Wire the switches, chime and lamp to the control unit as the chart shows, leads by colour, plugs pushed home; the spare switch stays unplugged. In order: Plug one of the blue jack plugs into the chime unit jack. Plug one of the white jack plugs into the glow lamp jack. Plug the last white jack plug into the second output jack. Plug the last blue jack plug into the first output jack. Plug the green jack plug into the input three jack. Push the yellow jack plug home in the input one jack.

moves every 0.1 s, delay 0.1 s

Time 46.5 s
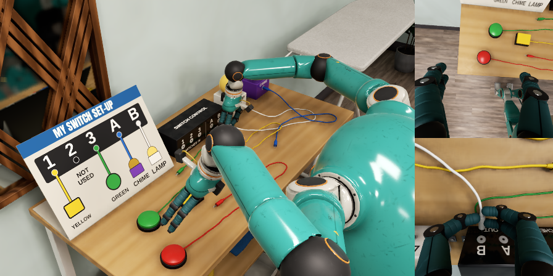C537 R518730575495600504443501418003t500486629i512505631m488507631e595673578 L486678425468592524561501580126t500575645i512426647m488426647e533628341

R496499504499500500500
R496499504
R496500504
R497500504500500499500
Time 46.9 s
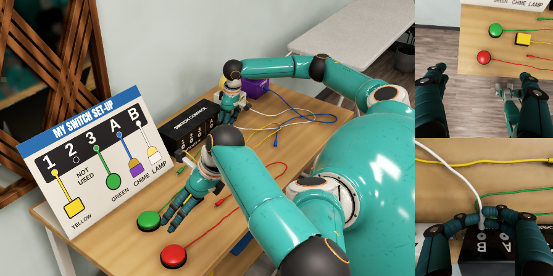C537 R517730577495600503443500418003t500486629i512505631m488507631e594673578 L486678425468592524561501580126t500575645i512426647m488426647e533628341

R497500504
R496500503
R496500503
R496500504
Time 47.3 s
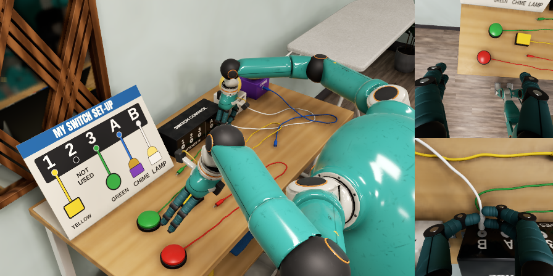C537 R515730578496600503443500418003t500486629i512505631m488507631e592673577 L486678425468592524561501580126t500575645i512426647m488426647e533628341

R496500504
R495500504
R494500505
R494500505
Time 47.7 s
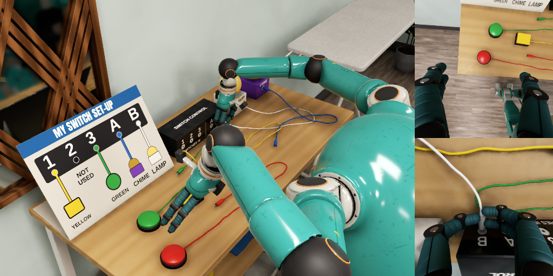C537 R513730580496600503443500418003t500486629i512505631m488507631e590673576 L487678424468592524561501580126t500575645i512426647m488426647e533628341

R494499505
R493499506
R492500507
R492500507
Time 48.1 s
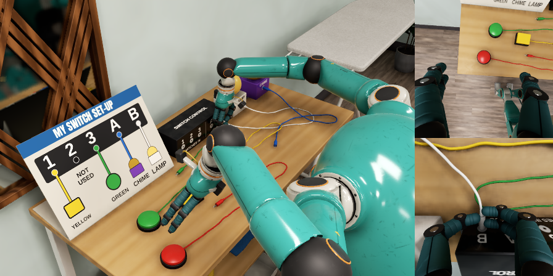C537 R512730581496600503443500418003t500486629i512505631m488507631e589673575 L487678424468592524561501580126t500575645i512426647m488426647e533628341

R492500507
R491500509
R489500510
R499501501500500500500
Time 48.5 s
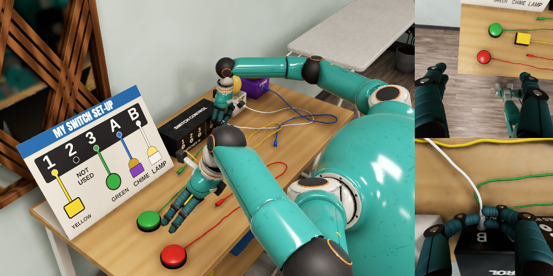C537 R511730581497600502443500418003t500486629i512505630m488506631e587673574 L487678424468592524561501580126t500575645i512426647m488426647e533628341

hold
hold
hold
hold
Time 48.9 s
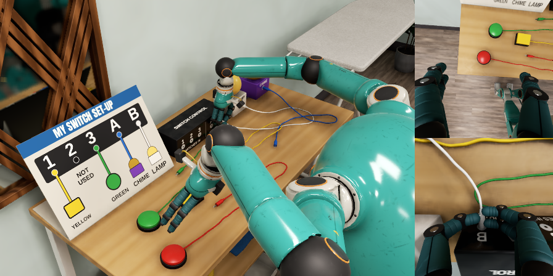C537 R512730581497600503443500418003t500486630i512505631m488506631e588673575 L486678424468592524561501580126t500575645i512426647m488426647e533628341

hold
R500500501500500501500i500487492
Rt500511493i500493495m500492494
R501500500t500502498i500506499m500504498
R501499499t500494500i500511499m500511499
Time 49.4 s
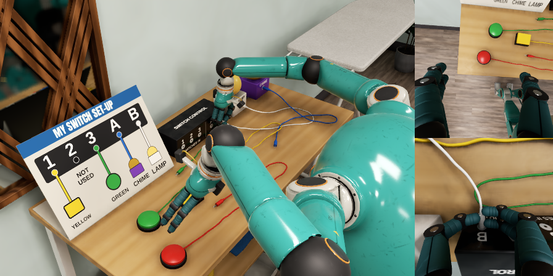C537 R512730581496600502443500418003t500486630i512505631m488507631e588673575 L486678424468592524561501580126t500575645i512426647m488426647e533628341

R503493497t500492501i500513500m500513500
R505486496500499500500t500492502i500512501
R510482495500495500500t500497500i500506501
R513482492500489500500t500500499m500501500
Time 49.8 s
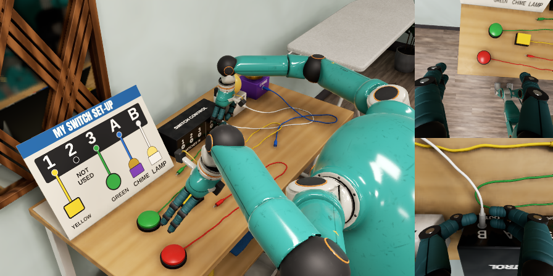C537 R513727580496600503443500418022t500479630i512518630m488519630e590672576 L486678425468592524561501580126t500575645i512426647m488426647e533628341

R517487491500481500500
R521493491500473501500
R524497490500470501500
R524497489500469501500
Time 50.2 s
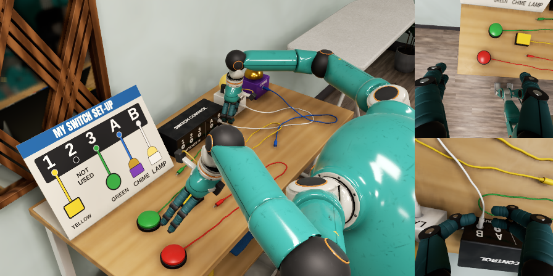C537 R520721577495600502467500406024t500479629i512520630m488520631e597670579 L486678424468592524561500580126t500575645i512426647m488426647e533628341

R523499490499469500500e524495506
R521500491499469500500
R521501491499469501500
R522501491499470501500
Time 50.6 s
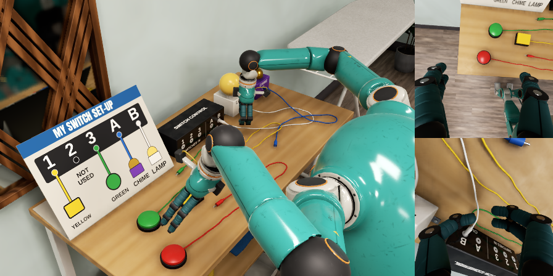C537 R530721572494600499513500401024t500479629i512520630m488520631e608668582 L486678425468592524561500580126t500575645i512426647m488426647e533628341

R522501491500470501500
R522501490499469501500
R521501491499469500500
R520502492500469500500
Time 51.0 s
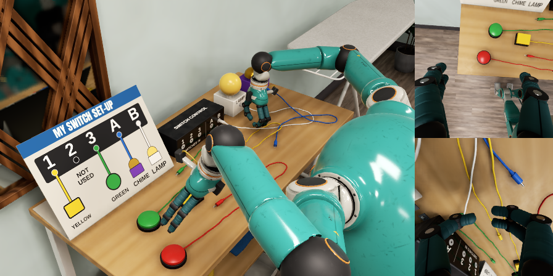C537 R540721568493600495556500417024t500479629i512520630m488520631e617668584 L486678425468592524561500580126t500575645i512426647m488426647e533628341

R519502492499469501500e515495500
R519503492499469501500e517494500
R526505489499470501500
R532508486499472500500
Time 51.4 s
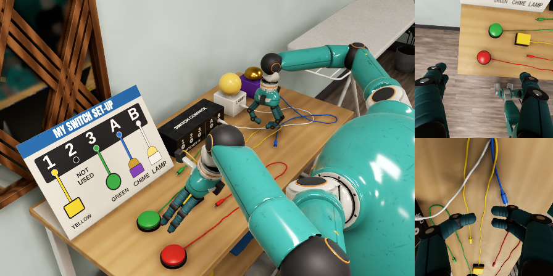C537 R548722565495600492587500451024t500479629i512520630m488520631e624666584 L486678425468592524561500580126t500575645i512426647m488426647e533627341

R526506489499479500500
R516504493499486500500
R507502497500493500500
hold
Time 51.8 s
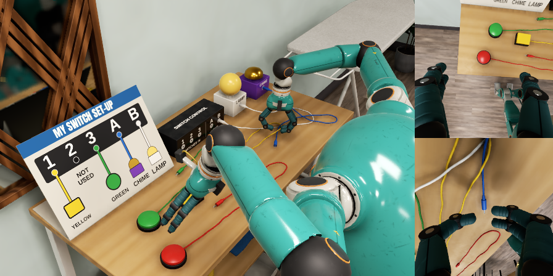C537 R559725560498599490598500481024t500479629i512520630m488520631e633664583 L487678424468592524561500580126t500575645i512426647m488426647e533627341

hold
R499507500
R499514501
R500521502500499500500
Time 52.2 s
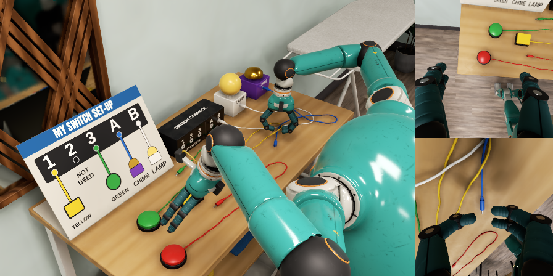C537 R559726560498600490599500483024t500479629i512520630m488520631e633665583 L486678424468592524561501580126t500575645i512426647m488426647e533627341

R500525503
R499521502
R499515501t500505500i500496500m500496500
R500511500t500506500i500495500m500495500
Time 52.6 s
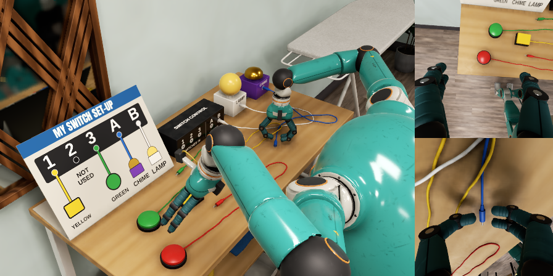C537 R559735561498600490599500484024t500479629i512520630m488520631e632669583 L486678425468592524561501580126t500575645i512426647m488426647e533627341

R501509500i500495500m500495500
R500505500t500503500i500495500m500495500
Rt500502500i500495500m500495500
Rt500503500i500495500m500495500
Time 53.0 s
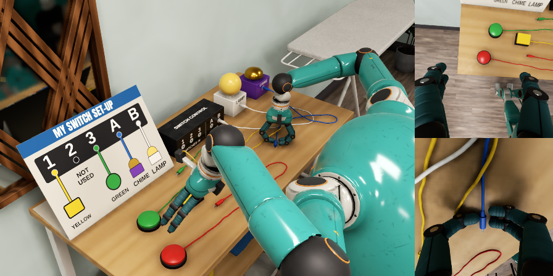C537 R559739561498600490599500484012t500485629i512513630m488514631e632671583 L486678425468592524561501580126t500575645i512426647m488426647e533627341

Rt500503500i500495500m500495500
Rt500499500i500495500m500498500
Rt500500499i500501500
Rt500506497i500496498m500494497
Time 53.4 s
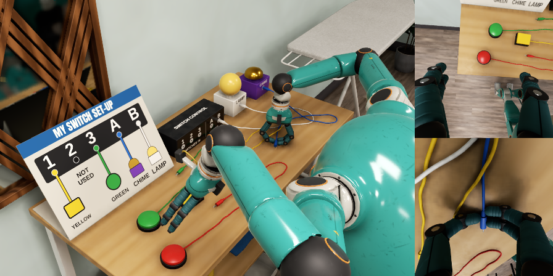C537 R559739561498600490599500484007t500485630i512509631m488510631e632671583 L486678424468592524561501580126t500575645i512426647m488426647e533627341

R500500500t500513493i500492495m500490494
R500496500t500516490i500488493m500487492
R500491500i500488493m500487492
R500483500
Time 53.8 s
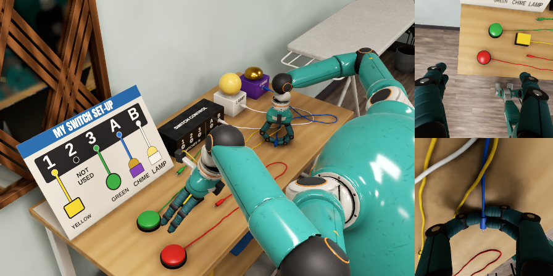C537 R559738561498600490599500484004t500488629i512508630m488509630e632670583 L486678425468592524561501580126t500575645i512426647m488426647e533627341

R500478500t500515490i500488493
R500484501
Rm500486492
hold
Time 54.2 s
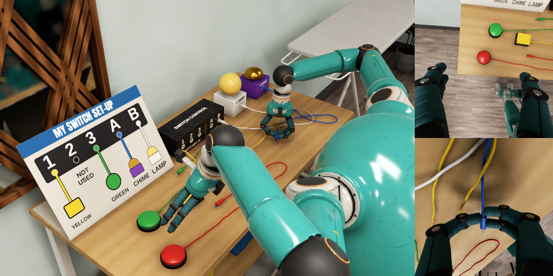C537 R559731561498600490599501484003t500488629i512508630m488509630e633667583 L486678424468592524561501580126t500575645i512426647m488426647e533627341

R500500500
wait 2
R497497500500504500500
R492493500500509501500
R486487501501517502500e493496501
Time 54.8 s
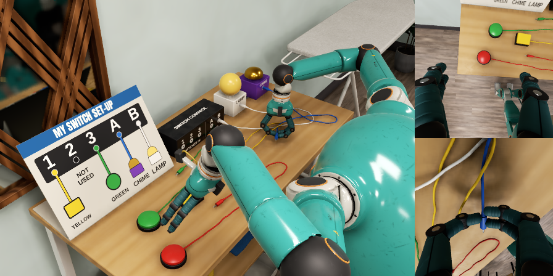C537 R559731561498600490598500482003t500488629i512508630m488509631e633667584 L486678425468592524561501580126t500575645i512426647m488426647e533627341

R481483501502524502500e487494501
R478485500502528502500
R477490500502529502500
R480495501503530501500
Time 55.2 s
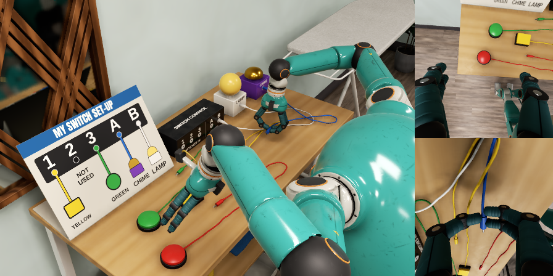C537 R551724562492600494587504451003t500488629i512508630m488509631e628666584 L486678424468592524561501580126t500575645i512426647m488426647e533627341

R483498501503530500500
R483500500503530500500
R482501500504530500500
R481501500504529501500
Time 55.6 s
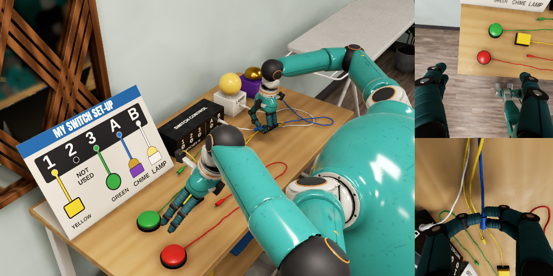C537 R542723562491599504553508416003t500488629i512508630m488509631e617669584 L486678425468592524561501580126t500575645i512426647m488426647e533627341

R481502500504529501500
R481502500503530500500
R481502500503530500500e473502495
R481502501504529501500
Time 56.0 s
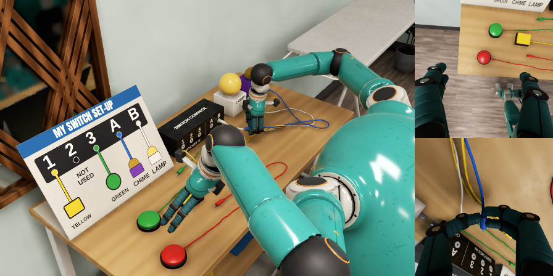C537 R535724562493599512517513402003t500488629i512508630m488509631e608671582 L486678425468592524561501580126t500575645i512426647m488426647e533627341

R481502501504529501500
R482503501503529500500
R483503501503528500500
R482504503503522501500
